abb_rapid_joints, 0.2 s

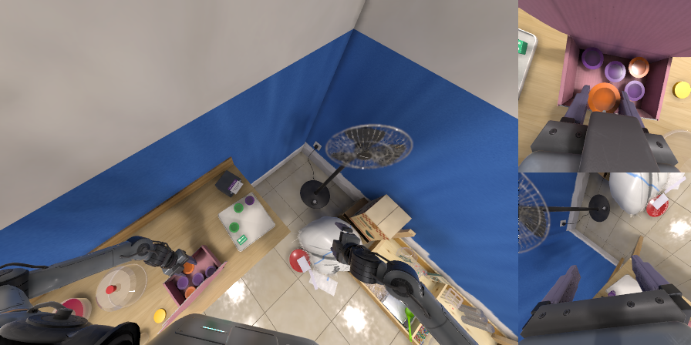R joints -23 59 -17 131 -37 -57 1, 317 -290 307, 42 0 -91, -91 0 -42, 94. L joints -10 65 -56 98 -39 -12 -29, 85 323 123, -22 -34 -91, -83 56 0, 54. Torso joints 736. Base. Head 10 66. Camera 219 10 1046, 40 7 -91, 18 -98 0
T_ROB_R: MoveAbsJ [-22.7,58.8,-17.4,131.2,-37.2,-57.1,1.1], vmax, fine, tool0;
T_ROB_R: g_MoveTo 94.0;
T_ROB_L: MoveAbsJ [-9.9,65.1,-55.8,98.4,-38.6,-11.7,-29.4], vmax, fine, tool0;
T_ROB_L: g_MoveTo 53.7;
Set_torso [735.8];
Set_base [0.0,0.0,0.0];
Set_head [10.1,65.9];

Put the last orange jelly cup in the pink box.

T_ROB_L: MoveAbsJ [-9.4,63.0,-56.3,95.2,-38.4,-11.2,-31.0], vmax, fine, tool0;
T_ROB_L: g_MoveTo 50.7;
Set_base [-0.1,0.2,0.0];
